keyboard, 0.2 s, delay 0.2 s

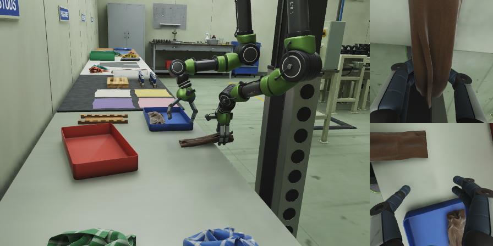R -3 410 1445, -18 91 -36, -96 -24 -12, 85, tips 0 -52 145, 12 51 147, -12 50 147. L 182 487 1371, 0 100 0, -20 0 98, 5, tips 0 12 146, 12 -11 147, -12 -9 147. Base. Camera 1316, 1 29 96, 100 -4 0

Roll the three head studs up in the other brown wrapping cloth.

L> r5 x5
